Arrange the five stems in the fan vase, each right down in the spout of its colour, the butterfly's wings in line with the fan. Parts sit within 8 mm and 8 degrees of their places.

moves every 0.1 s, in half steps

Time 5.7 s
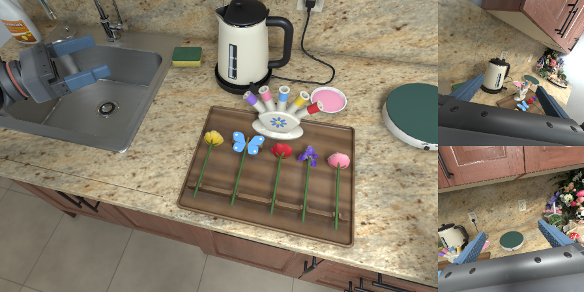C558 R609573279534507594594493466110e606690204 L442586360587507549550489414110e282638331

R499498498 L499498498
hold
L501500497497500499500
L504504496494502501500
L511510495489504501500e504494509
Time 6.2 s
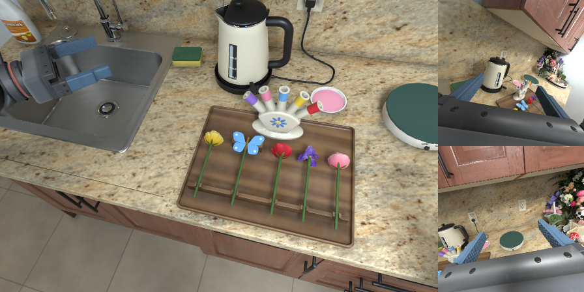C558 R609573279534507594594493466110e606691204 L443587359587509549549487414110e283639332

L514514493485506501500e507488510
R498496496 L516520492481506503500e506492513
L521524492479506502500e513490516
L522526491474508502500e513486516
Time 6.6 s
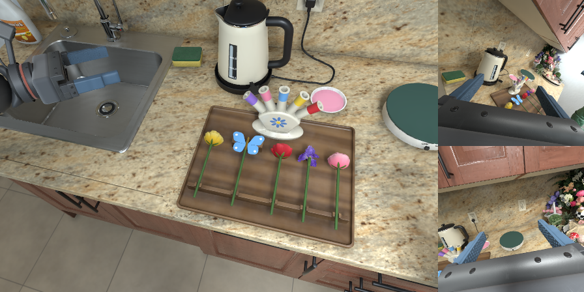C558 R609573279535507594594493466110e606690204 L447592358589516543546476414110e284636334

L523528488470508504500e511482517
L524532486469508505500e513478518
L523534484467508505500e513472516
L523534484465506506500e513470518
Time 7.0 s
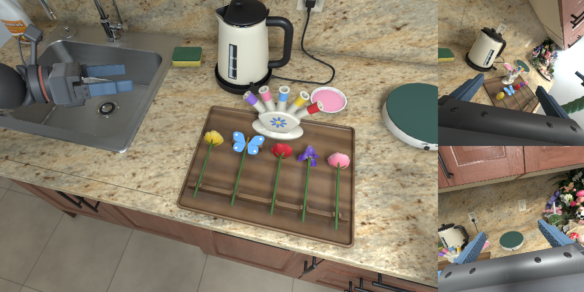C558 R609573279535507594594493466110e606690204 L453599356590528533542458419110e286630337

L521536483463504507500e516474519
L518536482463504507500e515476517
L515534481464504509500e514468515
L513530482464504509500e512468514
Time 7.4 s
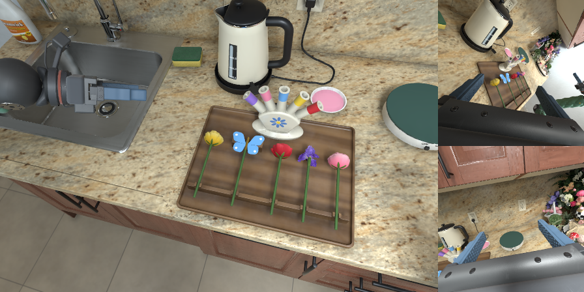C558 R609573279534507594594493466110e606690204 L457607352589541520543440432110e289623340

L510528484466502508500e513468512
L508526485468500507500e513474512
L506522486470498508500e511472513
L503522487473498509500e510480511
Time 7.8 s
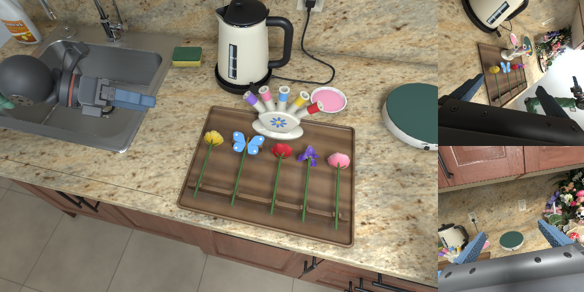C558 R609573279534507594594493466110e606691204 L459613349586550509547428448110e290617341

Re496502500 L502516490477498507500e509480509
L500514491479498506500e505482506
Re500504500 L500510491482500505500e507486505
L499506494488500504500e507488505
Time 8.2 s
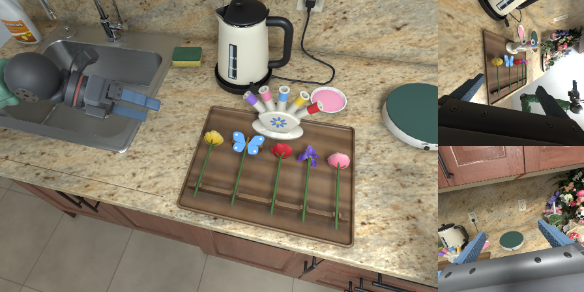C558 R609573279534507594594493466110e606690204 L460617348584555502551423461110e291612342

L499504494493498504500
L498500496
hold
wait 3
L496496497
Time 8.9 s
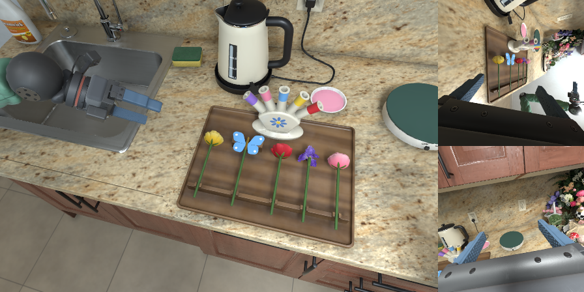C558 R609573279534507594594493466110e606690204 L460618347583556501553423464110e291611342

L496494497
hold
hold
hold
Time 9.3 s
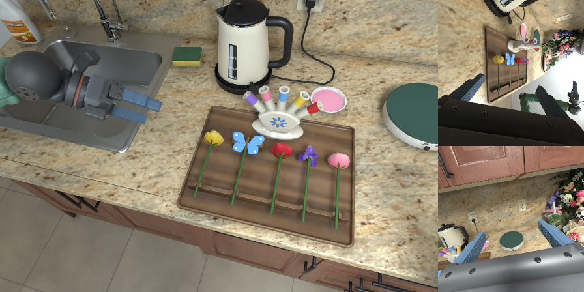C558 R609573279534507594594493466110e606690204 L460617347583556501553423464110e291611342

L511516495495502503460
L526538489490502507460
L541564484484502513460e554512545
L548580480479502517460e566514552
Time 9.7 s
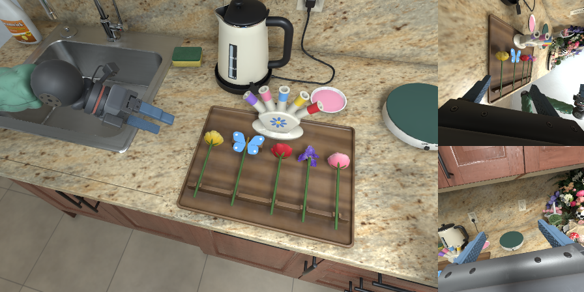C558 R609573279535507594594493466110e606690204 L467628345579561494557424470072e297613347

L552586478478504518460e574522554
L553584476476504519460e579522554
L540564482481502516476
L527542487487502513500
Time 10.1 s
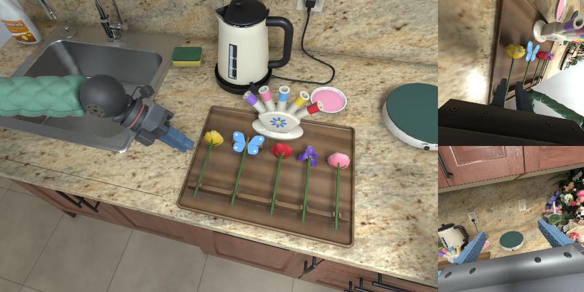C558 R610573279534507594594493466110e606690204 L476643341570569483566428479019e312616357

L513520491
hold
hold
hold
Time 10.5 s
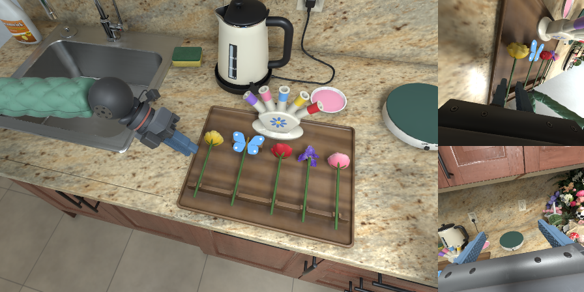C558 R609573279534507594594493466110e606690204 L478646340568570481568429481019e315617359

L516514492
L533532486
L538536486
L530530489500500500497
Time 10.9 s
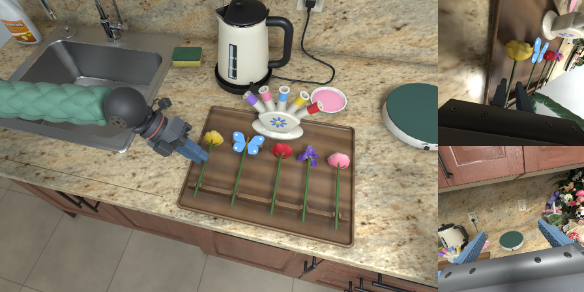C558 R610573279534507594594493466110e606690204 L485652337568571480568429481019e322620362

L519520493500500500496e529510512
L508510494e515500508
L501502497500500500497e509502504
L499498498
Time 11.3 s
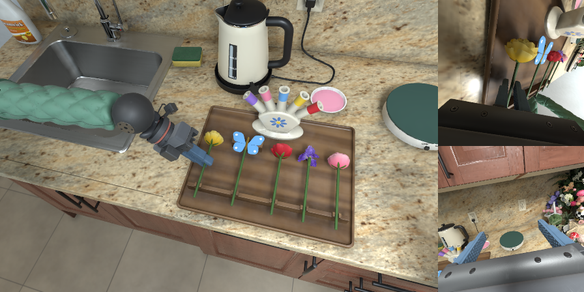C558 R609573279534507594594493466110e607690204 L487655337568571480568429481012e325621364

hold
L497500499502500499497
L497498499
L497496499500500500497
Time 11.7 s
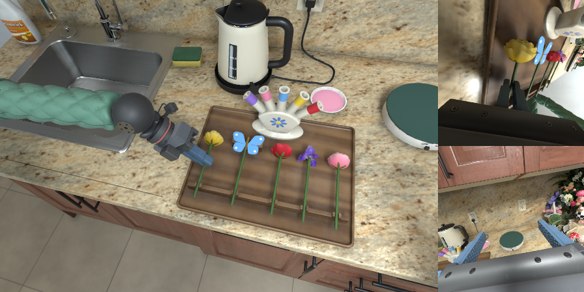C558 R609573279534507594594493466110e606690204 L487655337568571481568429481005e325621364

hold
hold
hold
L499486498
L504470498504500500500
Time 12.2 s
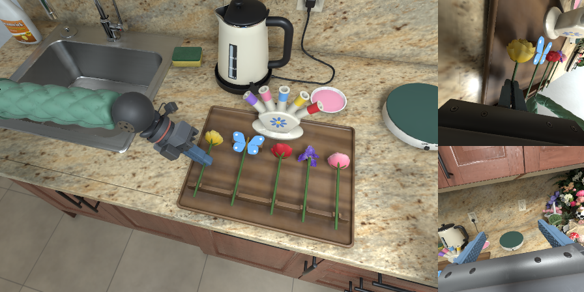C558 R609573279534507594594493466110e606690204 L487654337568571480568429481004e325620364

L514454502515506504496
L524444504528510506500
L532444506533510508500e561442523
L535446507535512507508e560440521
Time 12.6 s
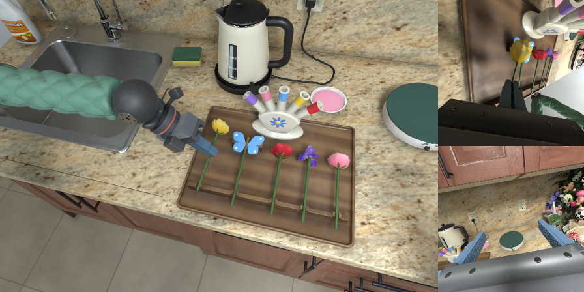C558 R609573279535507594594493466110e606690204 L493644338564576489569437465002e334611368

L540450509536512504500
L546448511536510504500
L550446511537508502508
L555444511537508502500
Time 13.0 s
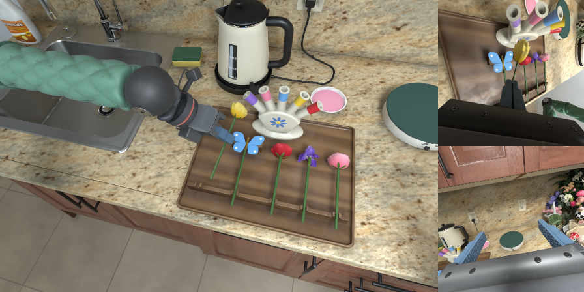C558 R609573279535507594594493466110e606690204 L503633340562579505567451444002e348598371

L558448513537508502500
L561446514538506499508e576446504
L561448514537506497500
L564446517537504497500
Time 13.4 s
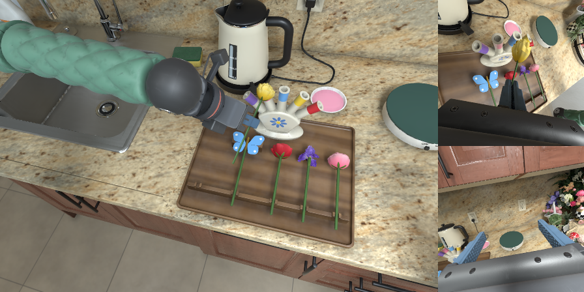C558 R609573279535507594594493466110e607690204 L517622343562575523564468430002e363586371

L564448517537504497500
L564450517537504497500
L563452518537502497500
L561456519536500495508
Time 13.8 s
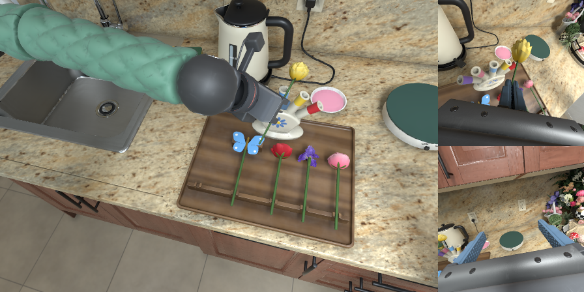C558 R609573279535507594594493466110e607690204 L532612347564565540561488422003e378577370

L559456520538498495500
L554460518538498495500
L550462520538498495500
L547466519538496495500
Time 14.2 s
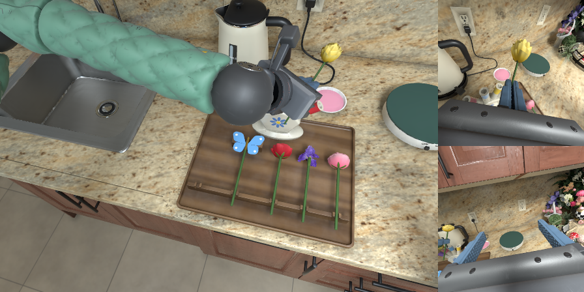C558 R609573279535507594594493466110e607690204 L544604351566549557562507422003e391570367

L543470519538494495500
L537474520538492495500
L529480521536492495500
L522482518536492495500
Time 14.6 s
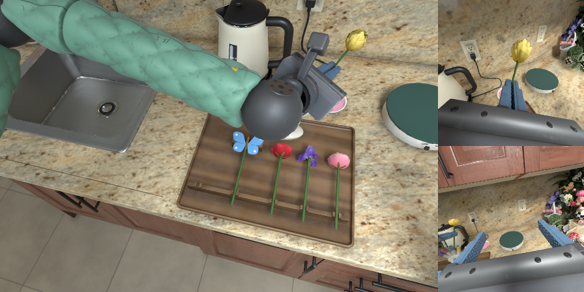C558 R610573279535507594594493466110e607690204 L553599356564529571567525430003e402566364

L513488518529492495500e540492491
L507492514519494497500e529496495
L502494508
hold
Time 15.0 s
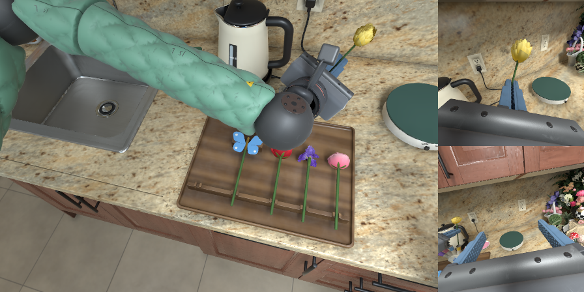C558 R609573279534507594594493466110e607690204 L556597359562517577570534437003e407564363

L496498500502500499500
L496498497
hold
hold
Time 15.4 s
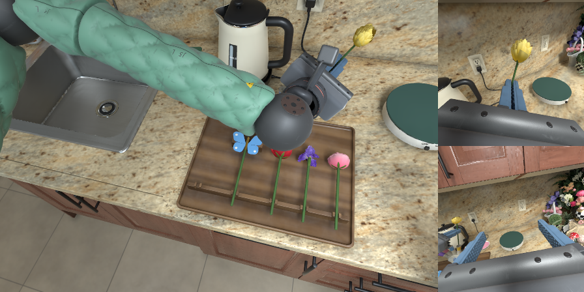C558 R609573279534507594594493466110e607690204 L556598359562516577570534437003e407564363

hold
L493504504498498501500
L490514507496498502500
L487522506
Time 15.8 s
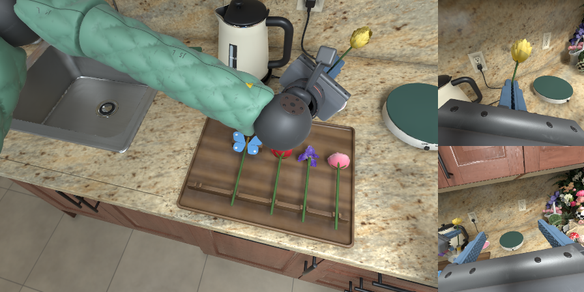C558 R609573279534507594594493466110e607690204 L555600360561518577570534437003e407565363

L486528503
L480538501
L477548503
L478546505
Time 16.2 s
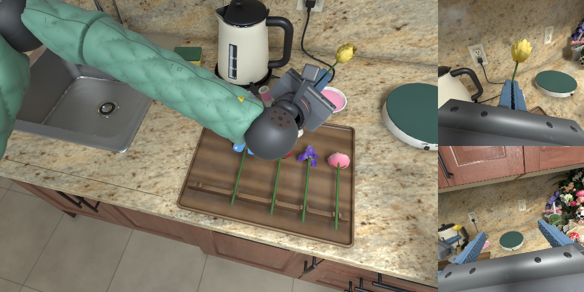C558 R609573279534507594594493466110e607690204 L551610361561518577570534437003e405569365

L481534503
L487520502
L493510499
hold
